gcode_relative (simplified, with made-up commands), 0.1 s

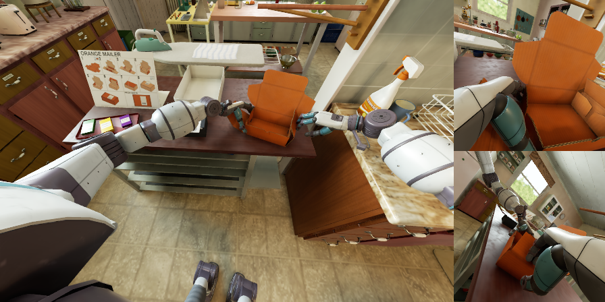R 767 -174 88, 21 45 -87, 12 87 48, 36, tips 21 29 153, 30 85 154, 5 87 155. L 806 94 34, -3 -73 -68, -100 4 0, 119, tips 21 27 145, 30 -144 145, 6 -136 152. Base. Head 18 55. Camera 178 22 624, 55 18 -82, 31 -95 0

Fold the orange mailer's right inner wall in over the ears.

T1 G91 G1 X1.1 Y11.6 Z1.8 A-1.2 B0.2 C0.0 S37.3
